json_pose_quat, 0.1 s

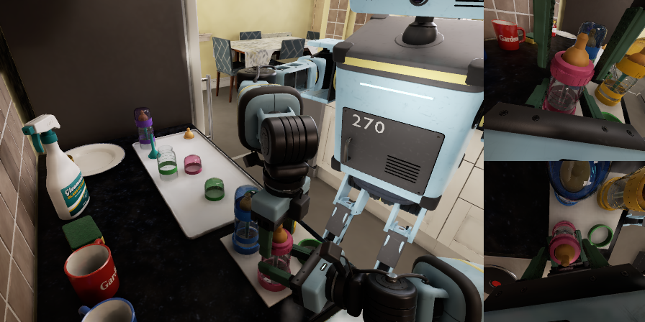R 565 -2 121, 0 0 -100, -100 -9 0, 66. L 565 -4 66, 9 -96 -26, -100 -9 0, 56. Base. Camera 881 215 516, -61 -60 -52, -71 71 1
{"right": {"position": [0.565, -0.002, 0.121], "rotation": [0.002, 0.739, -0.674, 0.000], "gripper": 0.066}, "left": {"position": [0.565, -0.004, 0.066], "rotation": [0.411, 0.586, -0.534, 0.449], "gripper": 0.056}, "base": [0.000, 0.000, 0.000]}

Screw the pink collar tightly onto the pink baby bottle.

{"right": {"rotation": [0.001, 0.821, -0.571, -0.004]}, "left": {"gripper": 0.050}}
